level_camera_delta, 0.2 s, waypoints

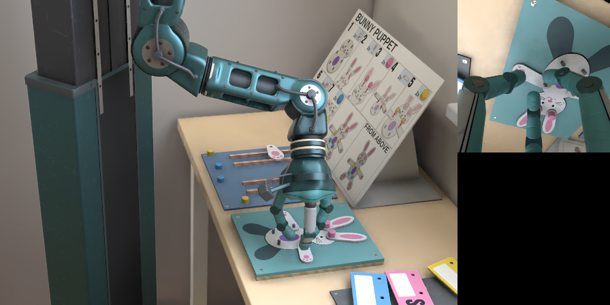R 153 782 1117, 0 100 0, -9 0 100, 26, tips 0 -21 152, 19 11 152, -18 11 152. Base. Camera 831, 1 48 88, 100 -3 0

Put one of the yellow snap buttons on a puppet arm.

R474497547500496500493t500503500i498499500m502499500 B500500500
